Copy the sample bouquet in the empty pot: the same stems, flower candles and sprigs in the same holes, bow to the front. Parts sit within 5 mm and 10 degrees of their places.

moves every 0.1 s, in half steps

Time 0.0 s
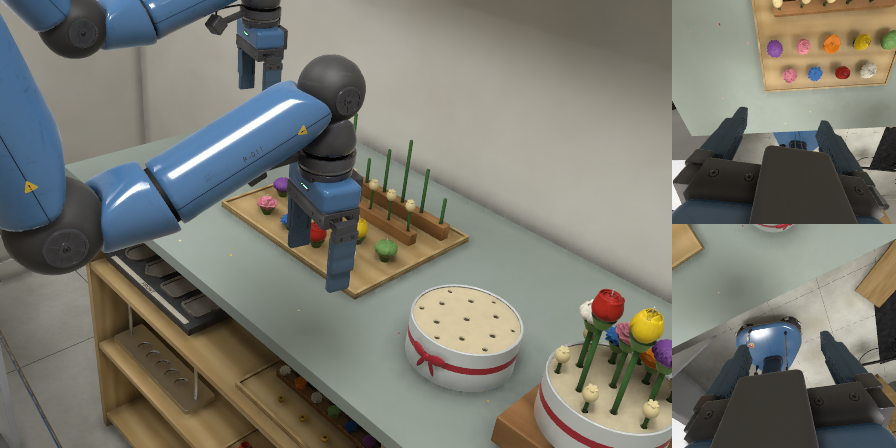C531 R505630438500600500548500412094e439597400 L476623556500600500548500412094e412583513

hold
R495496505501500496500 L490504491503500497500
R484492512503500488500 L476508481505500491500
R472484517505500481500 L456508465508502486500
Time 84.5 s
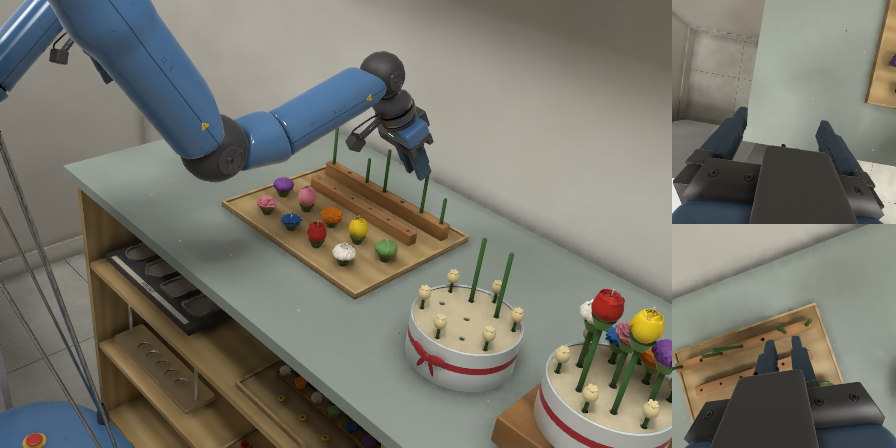C531 R552651551542587528556500417022e466615485 L408639593527591531568504427094e347628525

R498500508
hold
R501500498
hold
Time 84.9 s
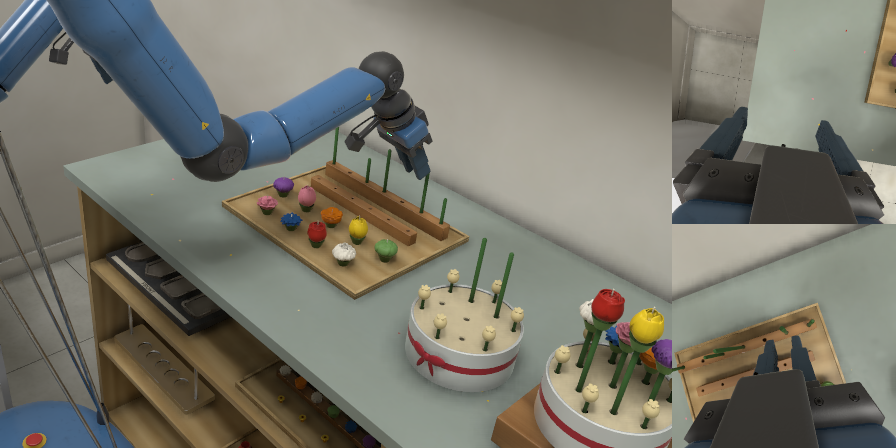C531 R552651551542586528556500417022e466614485 L407638593527591531568504427094e347628525

hold
R516512511
R530526519
R534530520
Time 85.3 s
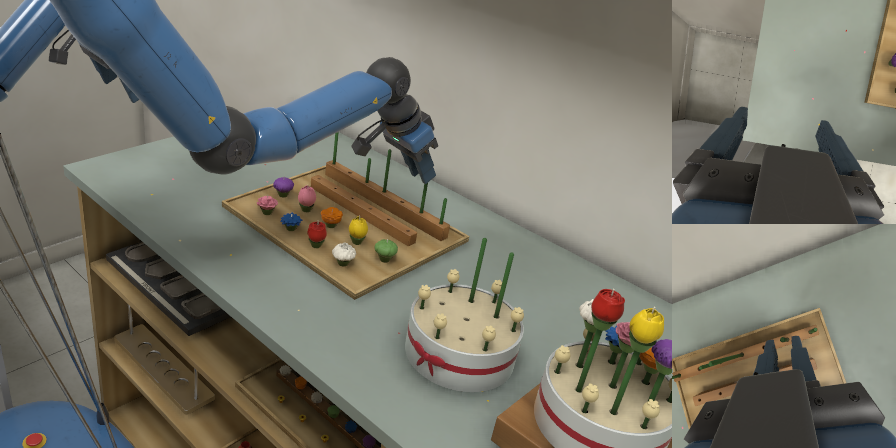C531 R556655554542586528556500417022e469612487 L407638593527591531568504427094e347628525

R528526518
R516514511
hold
R500498500500500500500
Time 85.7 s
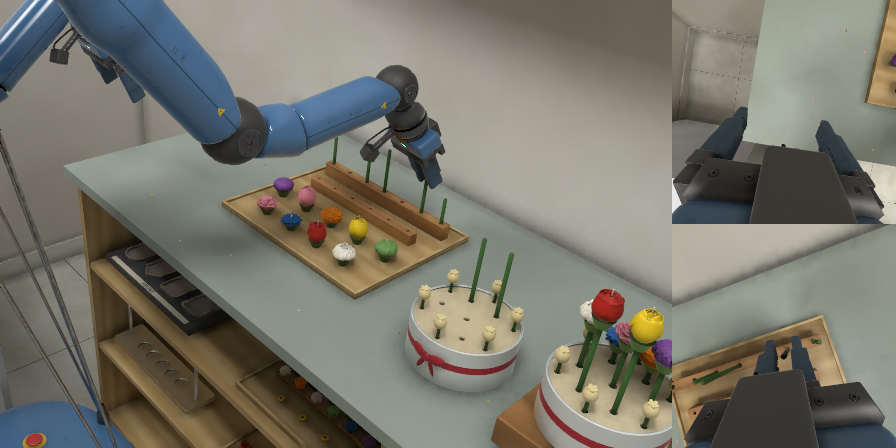C531 R559658556541587528556500417022e472609490 L408639593527591531568504427094e347628525

R498498499500500500478
hold
R500500500
hold
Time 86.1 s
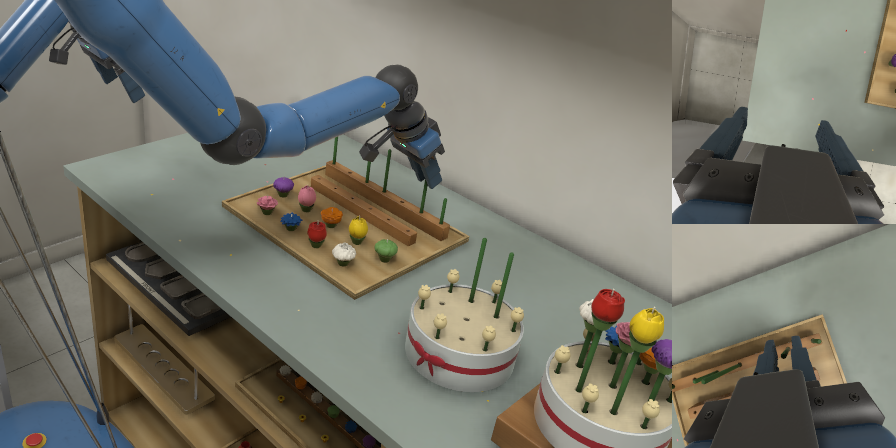C531 R559658556541587528556500417016e472609490 L408639593527591531568504427094e347628525

hold
hold
hold
hold
R500476500
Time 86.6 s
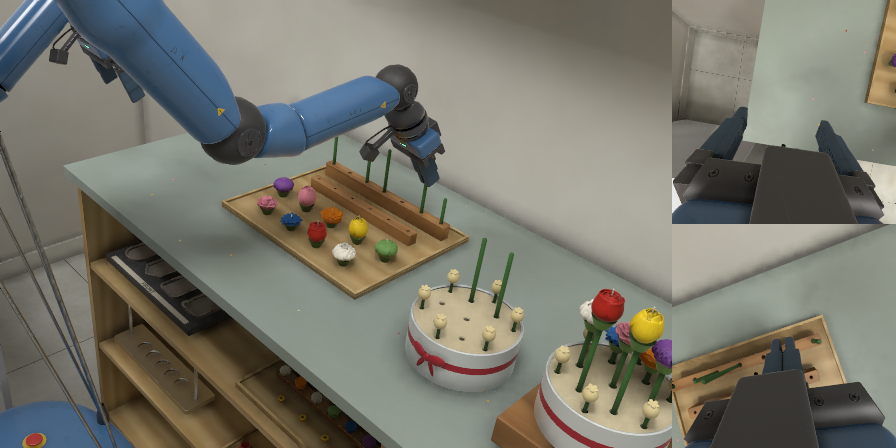C531 R559657556541587528556500417006e472609490 L407638593527591531568504427094e347628525

R501452498
R497440487
R495438472
R491446443
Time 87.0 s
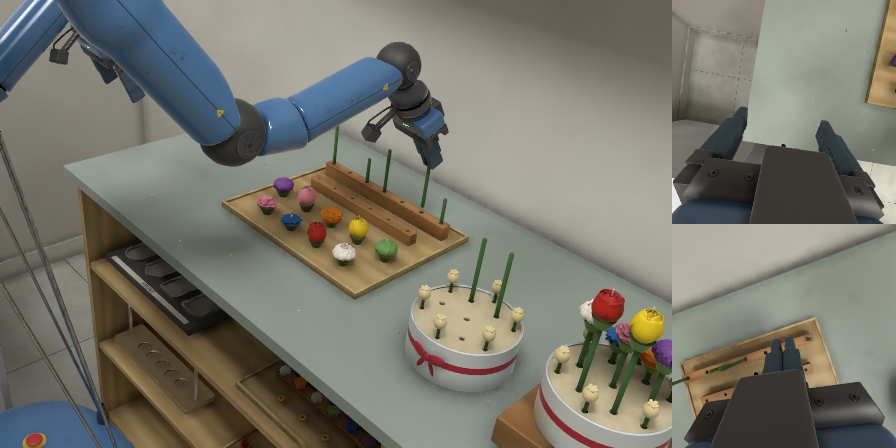C531 R559647554542586528556500417006e472610488 L408639593527591531568504427094e347628525

R487458418
R489470406
R492476400
R495482397
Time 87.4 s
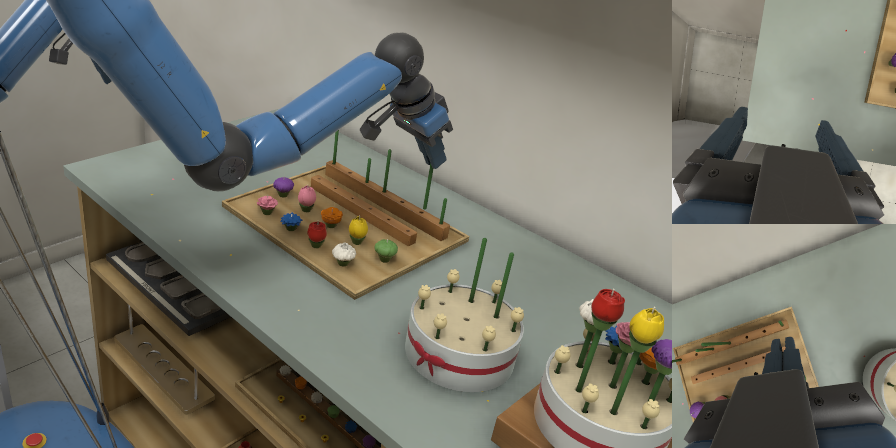C531 R557638534542586529556500417006e468616479 L407638593527591531568504427094e347628525

R497484398
R501486399
R505486398
R512488397
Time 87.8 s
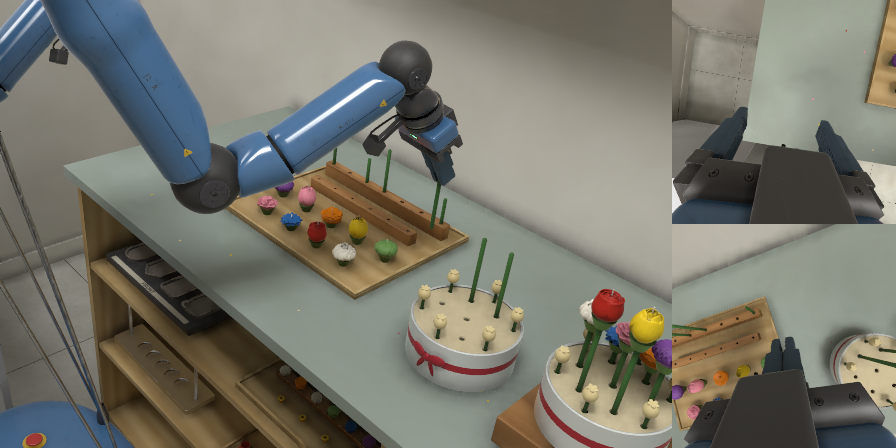C531 R557634512542586529556500417006e466619469 L407639593527591531568504427094e347628525

R514488398
R517490399
R521490400
R525492401
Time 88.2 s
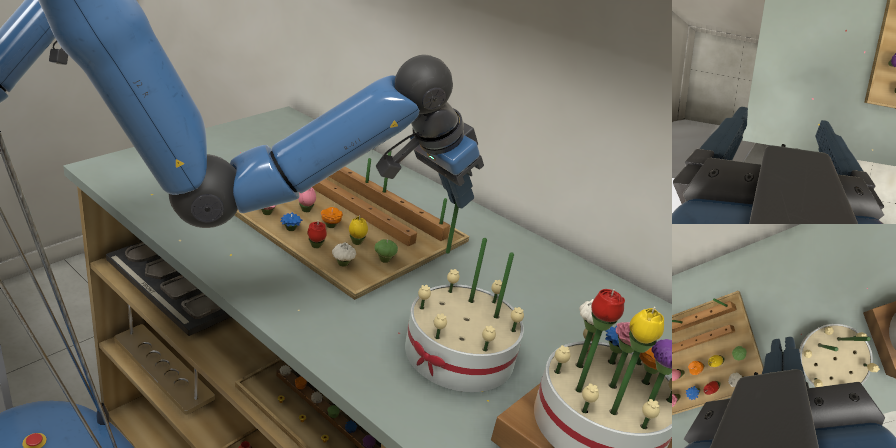C531 R561632489541586529556501417006e467619461 L407639593527591531568504427094e347628525

R529494402
R531498403
R534502406
R535514410
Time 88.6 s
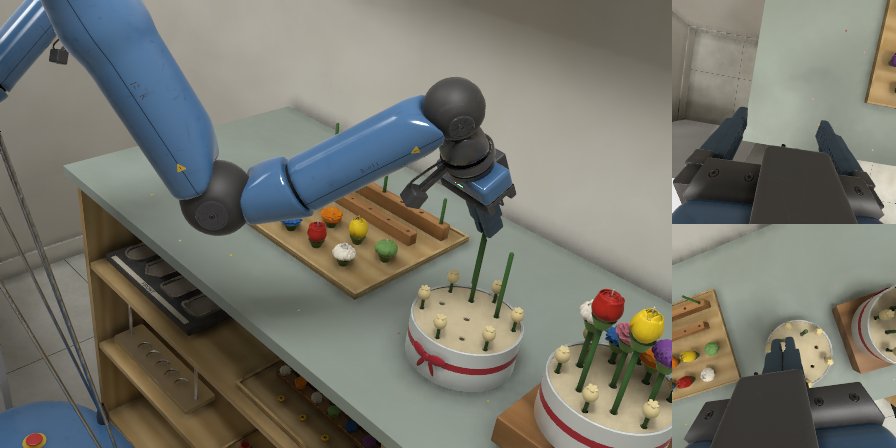C531 R568631468541587529556501417006e472617454 L407639593527591531568504427094e347628525

R534522420
R525530447
R513534475
R504522493
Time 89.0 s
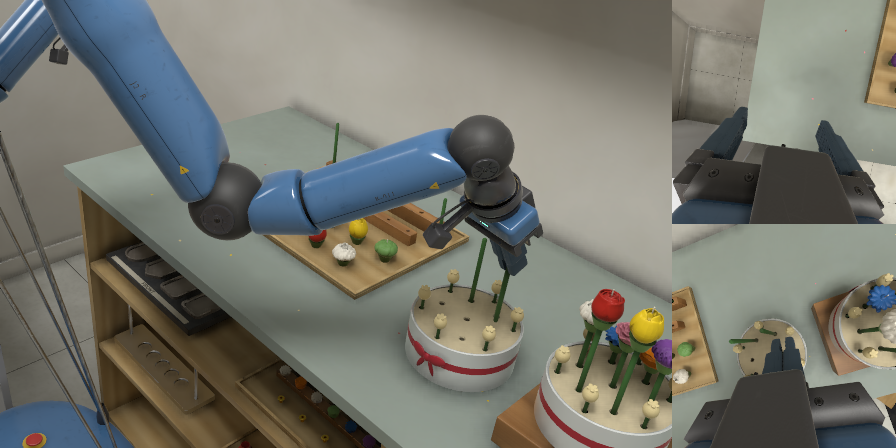C531 R574638456541587529556501417006e475615449 L408638593527591531568504427094e347628525

R498508499
hold
hold
R500506500
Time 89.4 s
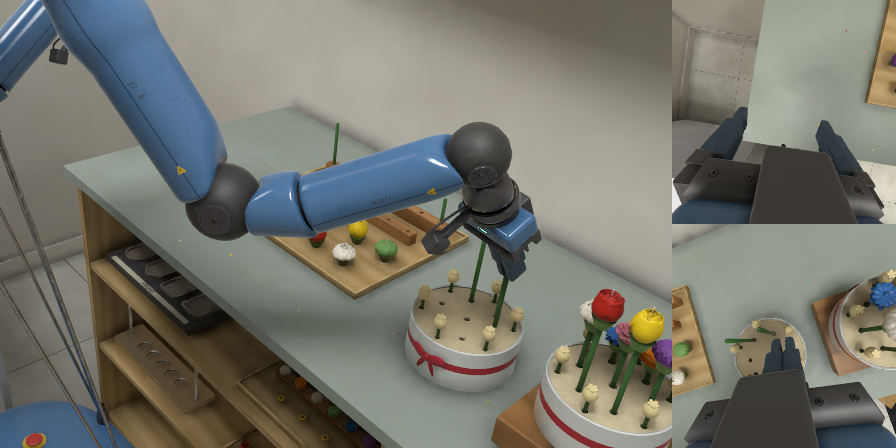C531 R573639456542587528556500417006e475616449 L407639593527591531568504427094e347628525

R502512501
R502514501
R500512500
R498514499
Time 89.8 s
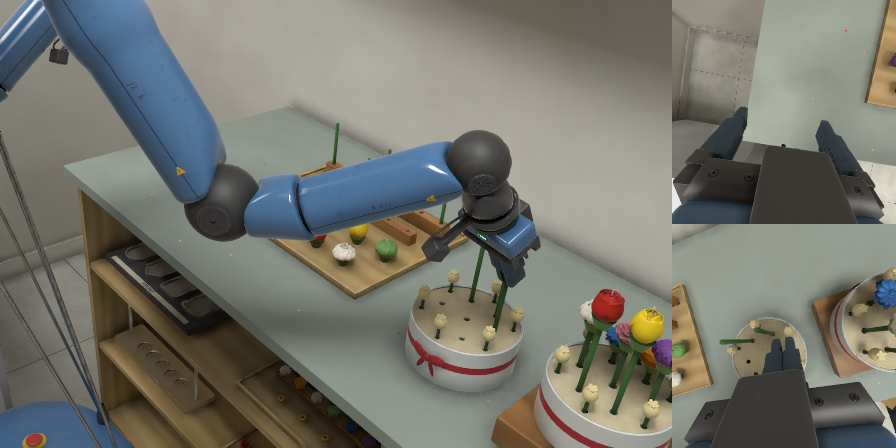C531 R574641456541587528556500417006e474616449 L408639593527591531568504427094e347628525

R500516500
R500522500
R500528500
R500536500
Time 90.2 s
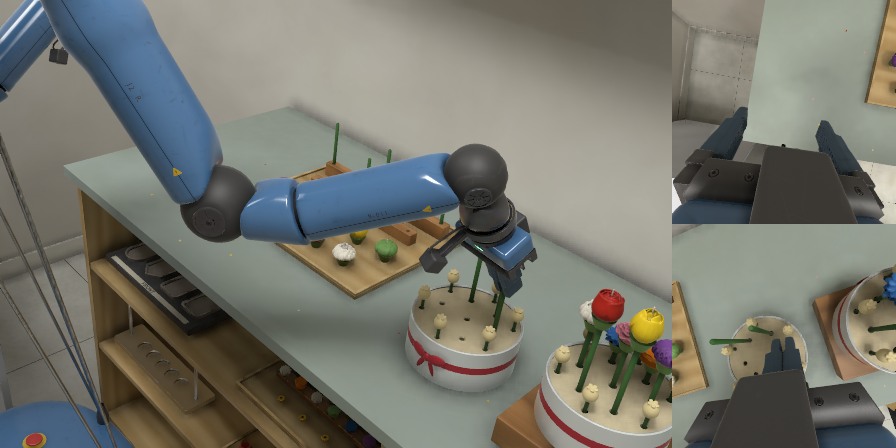C531 R574647456541587528556500417006e473617449 L407638593527591531568504427094e347628525

R500538500
R498532499
R498524499
R500514500
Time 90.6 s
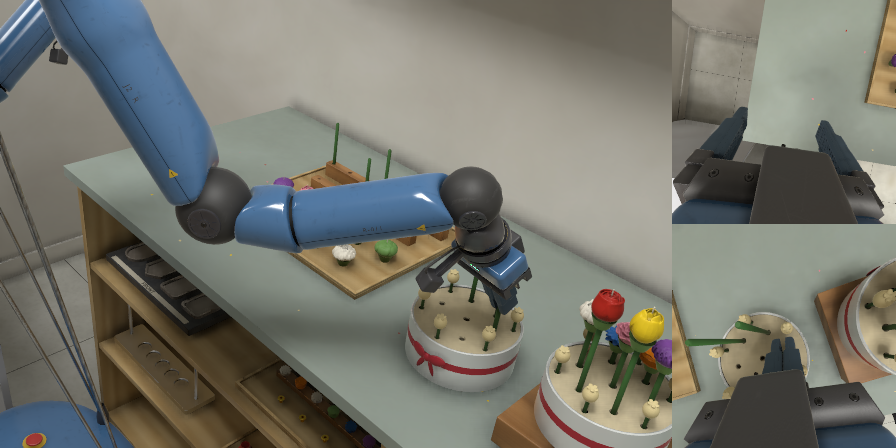C531 R574654456541587528556500417006e471617449 L408639593527591531568504427094e347628525

hold
hold
hold
R500502500499500502510
hold
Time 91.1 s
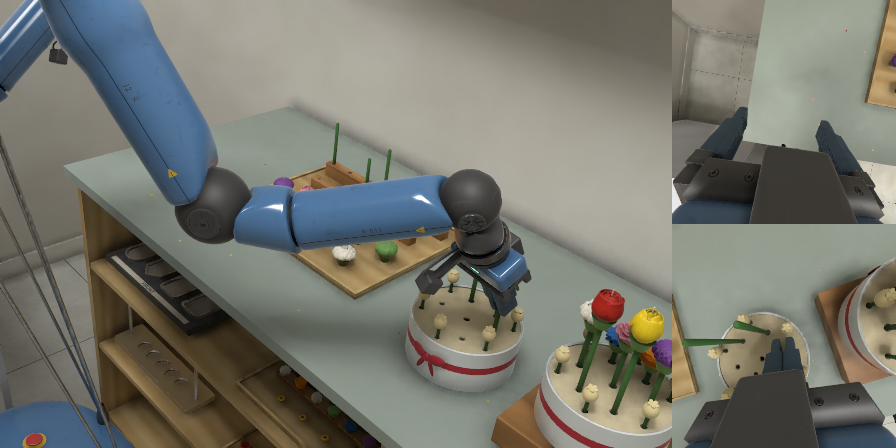C531 R574654456541587528556500417006e471617449 L407639593527591531568504427094e347628525

hold
hold
hold
hold
hold
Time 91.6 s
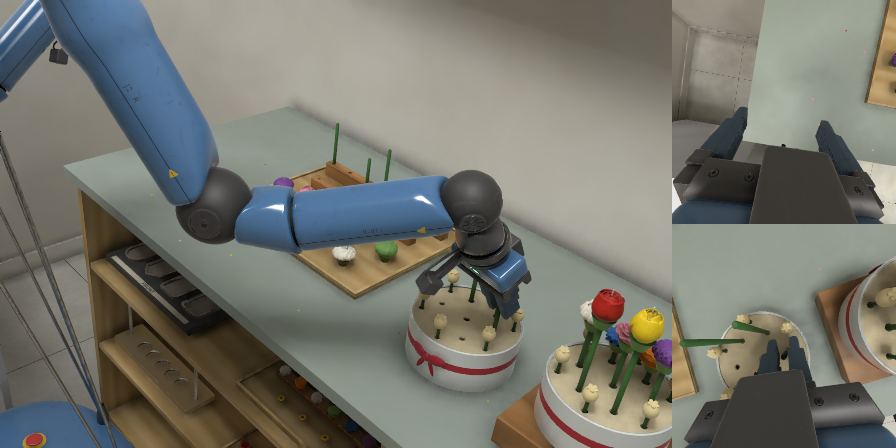C531 R574655456541587528556500417016e471617449 L408638593527591531568504427094e347628525

hold
R500474500
R499448502
R497426510
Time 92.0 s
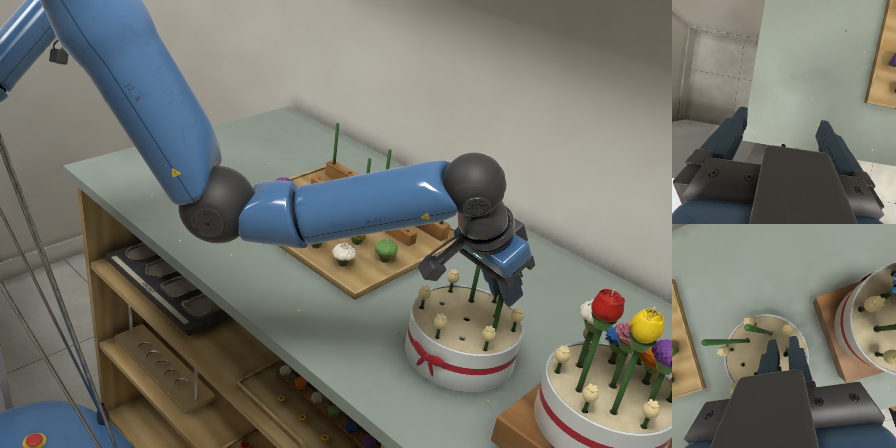C531 R574649456541587528556500417016e472617449 L408638593527591531568504427094e347628525

R492418523500498500506
R482432549
R474452578500498500500
R470474593
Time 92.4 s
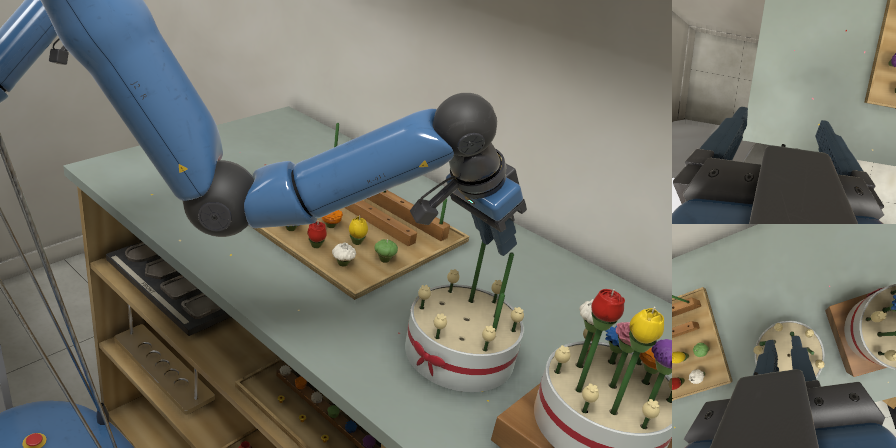C531 R569633469541587528557500418022e473617453 L407638593527591531568504427094e347628525

R469488599500498500500
R468500601500496500500
R467506599
R467512597502498501500
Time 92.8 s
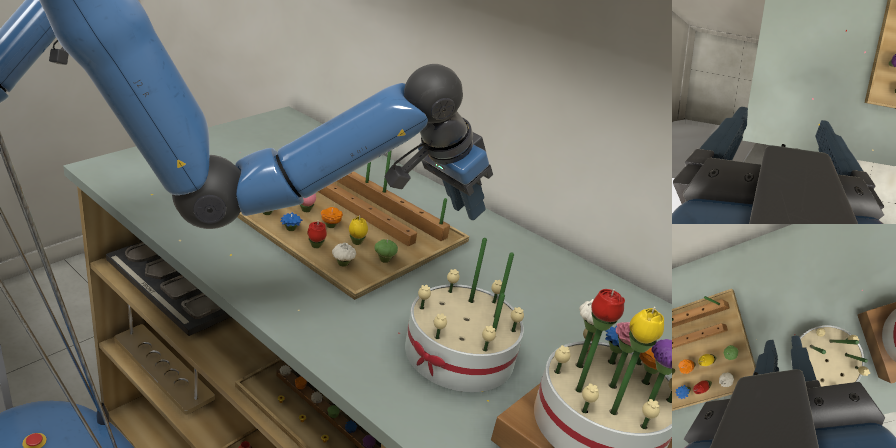C531 R562634491541587529558500419022e468619461 L408639593527591531568504427094e347628525

R469514597502498501500
R467518599
R467520599500496500500
R469520597
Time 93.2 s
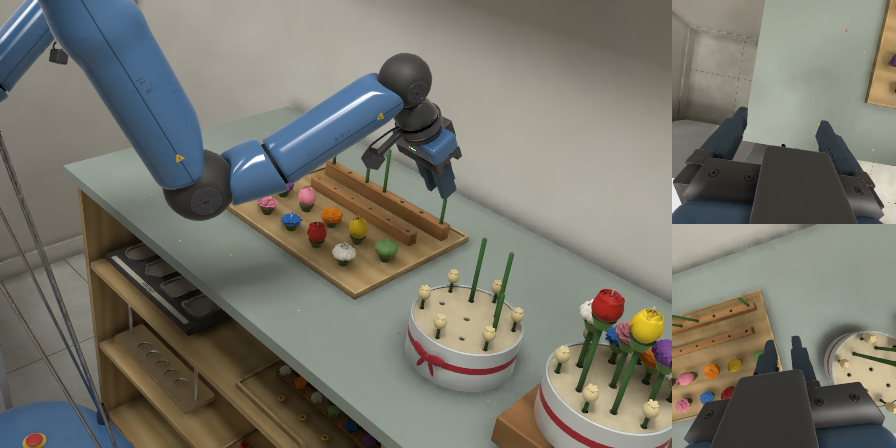C531 R555638512540587530560500420022e464620468 L407639593527591531568504427094e347628525

R467522597
R467522597500498500500
R467522597
R469520597502498501500
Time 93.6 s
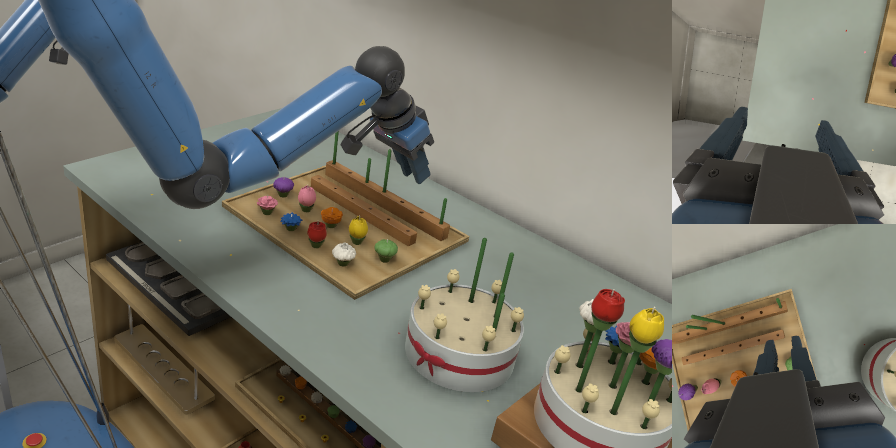C531 R548643531540587529560500420022e461620475 L407638593527591531568504427094e347628525

R469520597502496501500
R467520597
R468520595500498500500
R470518593
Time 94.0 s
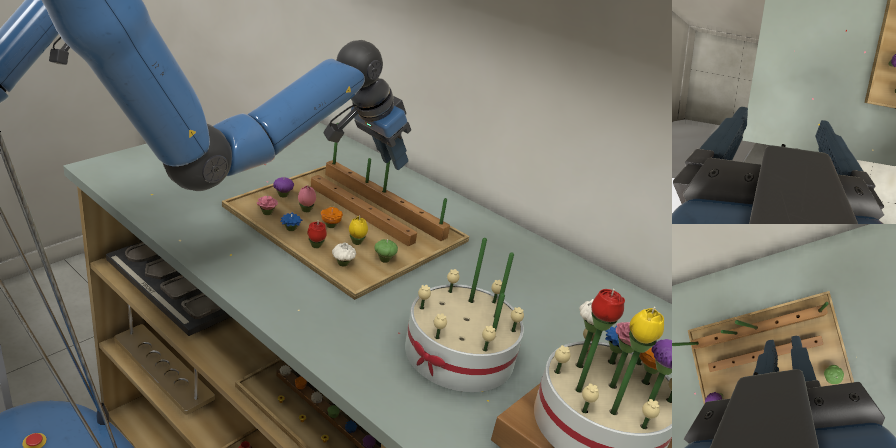C531 R540648555539587530562500421022e461618483 L407638593527591531568504427094e347628525

R471518590501498498500
R476516570
R482510549502498501500
R491504525
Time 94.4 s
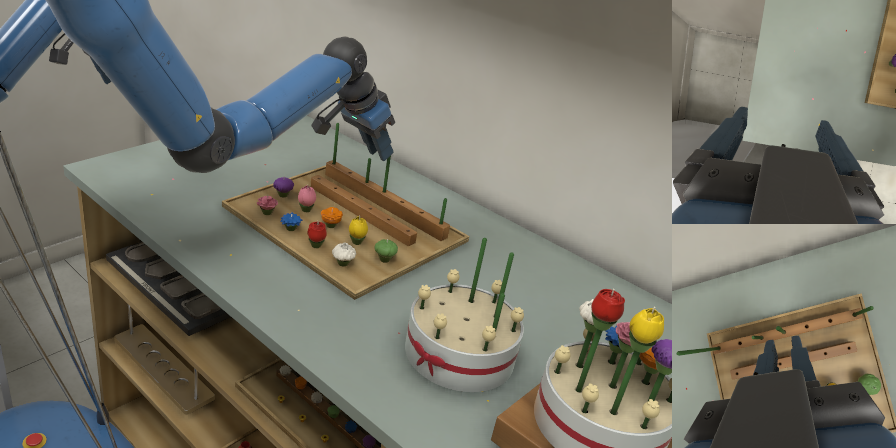C531 R535651569539587531563500422022e461614491 L407639593527591531568504427094e347628525

hold
hold
hold
R498500499
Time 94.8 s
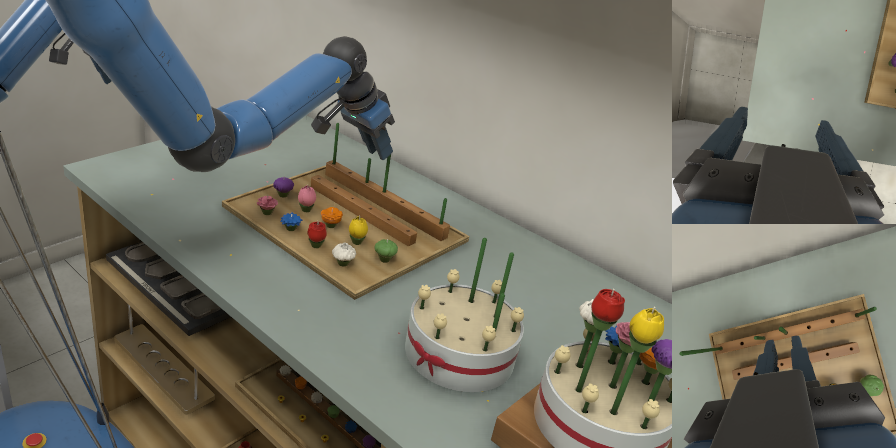C531 R535651569539587532563500422022e461614492 L408638593527591531568504427094e347628525

hold
R498500499
hold
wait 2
R513514512
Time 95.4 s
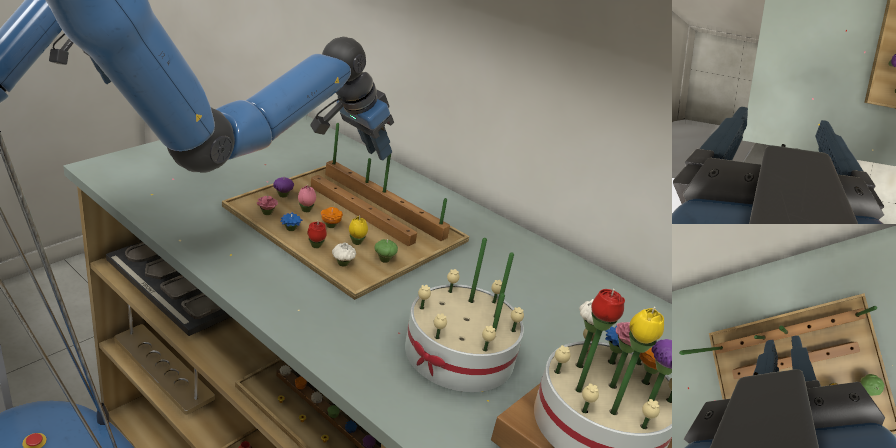C531 R535651569539587532563500422022e461614491 L407638593527591531568504427094e347628525

R527528522
R530530525
R527524522
R516514511
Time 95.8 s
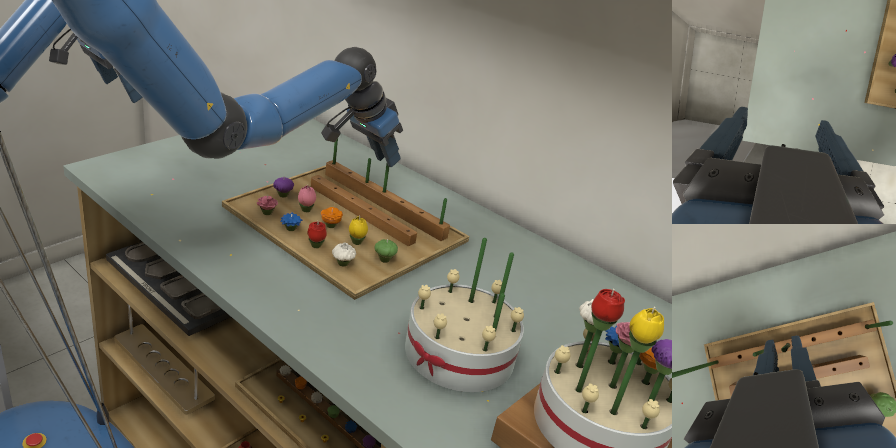C531 R541657574539587531563500422022e465610496 L408639593527591531568504427094e347628525

hold
hold
R500498500500500500478
hold
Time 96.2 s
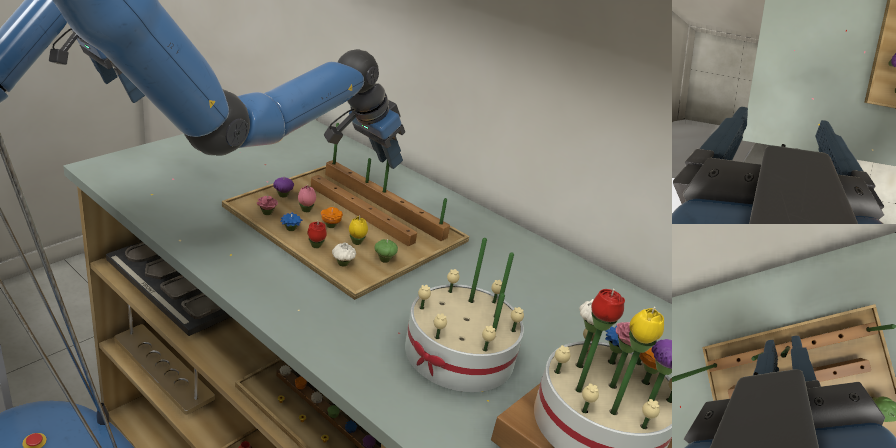C531 R542658574539587531563500422022e466609496 L407638593527591531568504427094e347628525

hold
hold
R498498499
R498498499
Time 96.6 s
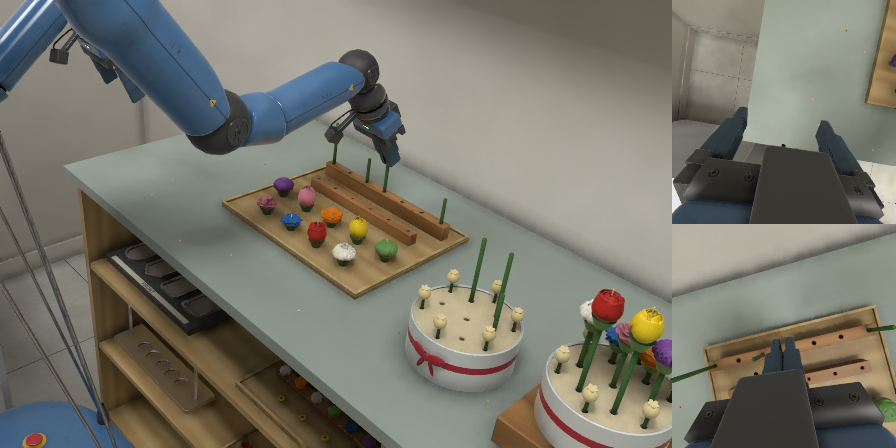C531 R542658575539587531563500422006e466609496 L408639593527591531568504427094e347628525

hold
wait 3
R502498501
hold
hold
